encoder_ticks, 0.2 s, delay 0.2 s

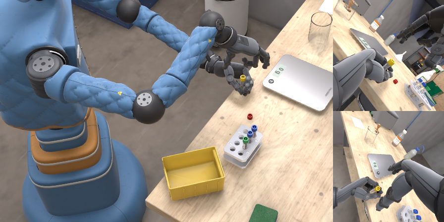R joints 98 40 -76 87 61 -82 51, 659 -240 140, -1 -1 -100, 100 -10 -1, 96, tips 17 -13 122, 29 107 123, 6 107 125, -13 40 67. L joints 66 -14 -70 40 44 3 93, 651 -258 40, 3 -99 -10, -100 -3 0, 0, tips 17 -43 123, 24 -55 124, 6 -53 124, -13 -41 61. Torso joints 308. Camera 314 -1375 1409, 5 62 -78, 98 -17 -7
3165,2501,1186,3040,2739,1112,2630,96,17,-13,122,29,107,123,6,107,125,-13,40,67,2801,1893,1246,2506,2550,2081,3104,0,17,-43,123,24,-55,124,6,-53,124,-13,-41,61,308

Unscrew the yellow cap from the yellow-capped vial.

3161,2502,1185,3043,2736,1115,2632,91,17,-1,124,28,102,125,6,101,125,-13,41,68,2801,1893,1246,2506,2550,2081,3104,0,18,-44,122,24,-54,124,6,-52,124,-13,-41,61,308
